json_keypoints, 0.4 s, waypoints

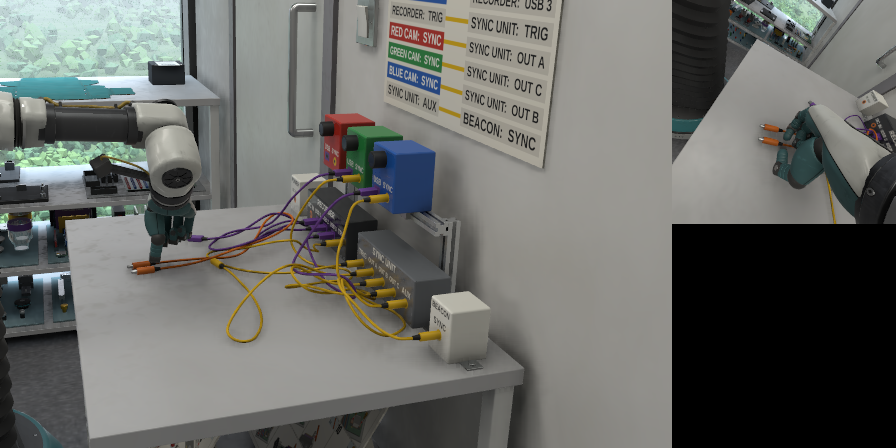R 348 -505 29, -12 5 -99, 39 92 0, 6, tips 17 32 106, 18 63 108, 6 43 74, -10 40 66, -22 39 60. Base. Camera -37 -1670 494, 50 81 -31, 85 -52 3
{"arm": {"points": [362.1, -510.9, 147.7, 343.0, -517.3, 28.7, 353.2, -493.0, 28.7], "thumb": [17.3, 31.5, 106.0], "index": [17.9, 62.6, 108.0], "middle": [6.4, 43.1, 73.8], "ring": [-9.8, 39.9, 66.2], "little": [-21.5, 39.0, 59.5]}, "base": [0.0, 0.0, 0.000]}

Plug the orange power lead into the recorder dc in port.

{"arm": {"points": [376.9, -499.6, 115.1, 356.2, -506.0, -3.6, 365.9, -481.3, -3.7], "thumb": [18.1, 32.0, 106.7], "middle": [6.4, 43.2, 73.9], "ring": [-9.8, 39.9, 66.3], "little": [-20.6, 38.8, 59.4]}, "base": [0.1, -0.2, 0.000]}
